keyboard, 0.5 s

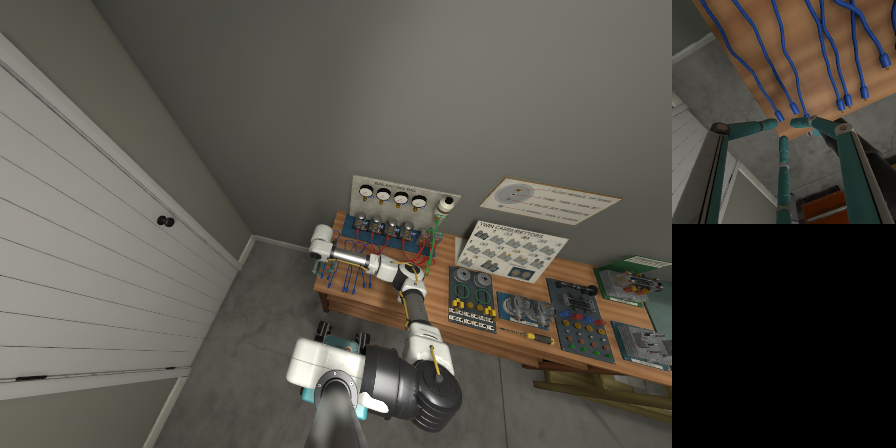R -67 1105 377, -3 98 -17, 32 -15 -93, 23, tips 0 -18 200, 16 9 199, -16 9 199. Base. Camera 1183, 0 86 51, 100 0 0

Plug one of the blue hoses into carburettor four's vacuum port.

> a6 f45 w22 i3 e2 l1 x1
